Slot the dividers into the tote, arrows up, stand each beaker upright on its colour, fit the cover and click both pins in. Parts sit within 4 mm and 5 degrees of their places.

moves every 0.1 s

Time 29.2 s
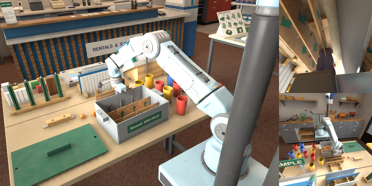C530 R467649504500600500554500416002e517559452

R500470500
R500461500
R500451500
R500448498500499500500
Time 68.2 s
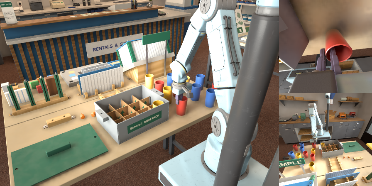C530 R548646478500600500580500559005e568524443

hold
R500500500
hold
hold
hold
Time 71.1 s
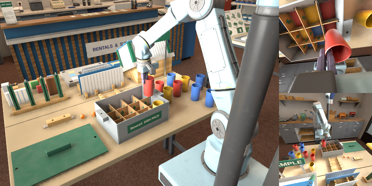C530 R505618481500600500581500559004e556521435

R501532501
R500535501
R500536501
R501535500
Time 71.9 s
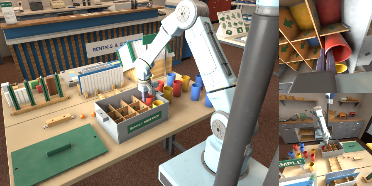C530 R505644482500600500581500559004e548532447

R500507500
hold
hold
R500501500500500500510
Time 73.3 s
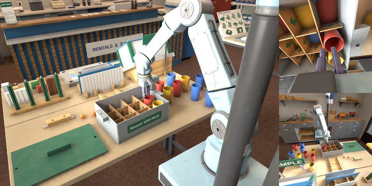C530 R506634483500600500581500559015e551528443

R531491527500500500505
R538501534e524505514
R538505532
R536508531
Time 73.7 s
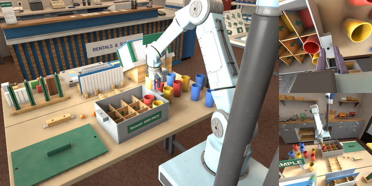C530 R521633496500600500581500559020e561529447

R533510528
R524509521
R515506513
R507503506
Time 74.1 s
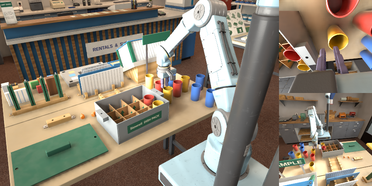C530 R532636505500600500581500559020e566532453

hold
R500500500
hold
R500501500
R500506500
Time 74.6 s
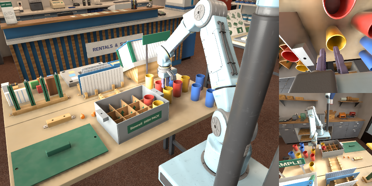C530 R532637506500600500581500559020e566533453

R500512500
R500516501
R500518501
R501516501
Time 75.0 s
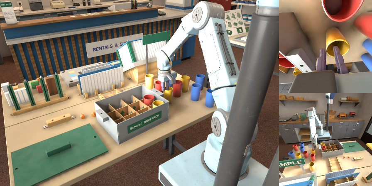C530 R532643506500600500581500559020e565536456

R502512501
hold
hold
hold
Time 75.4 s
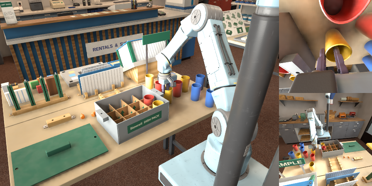C530 R533646506500600500581500559020e565537458

R500500500500500500481
hold
hold
hold
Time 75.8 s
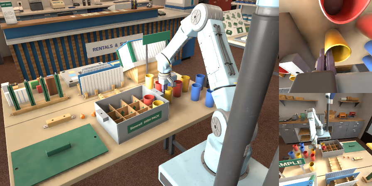C530 R533646506500600500581500559003e565537458

hold
hold
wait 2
R500493500
R500483500
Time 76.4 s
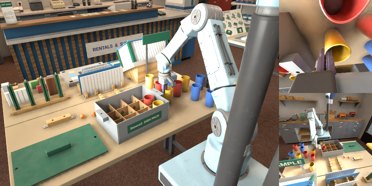C530 R533645506500600500581500559003e565537457

R500469500
R499458500
R498451499
R495450498
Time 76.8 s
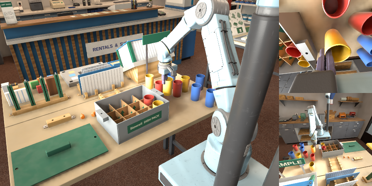C530 R532628506500600501581500559003e567529449

R485454495e500486482
R473463490
R462480486
R453494483
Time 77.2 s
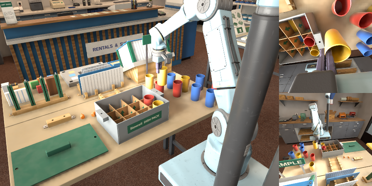C530 R522613502500600500581500559003e564525442

R451501483
R450502482
R450501481
R451501482
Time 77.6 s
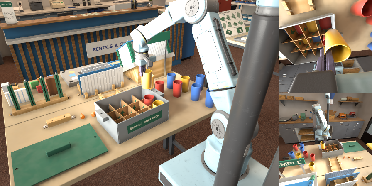C530 R500613494500600500581500559003e553527442

R453501482
R456501483
R466501487
R478501493
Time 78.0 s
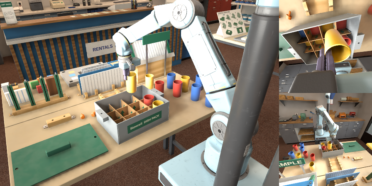C530 R481614486500600500581500559003e542530441

R491500497
hold
hold
R500499500
hold
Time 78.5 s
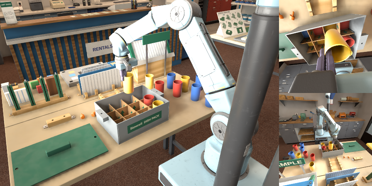C530 R479614485500600500581500559003e540531441

R500503500
R501509501
R502519501
R503528501
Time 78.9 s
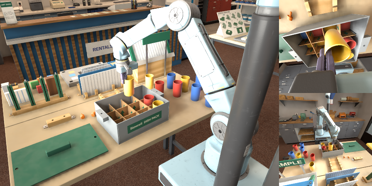C530 R479618486500600500581500559003e540532443

R502534501
R500536500e494514514
R499536500
R500534500
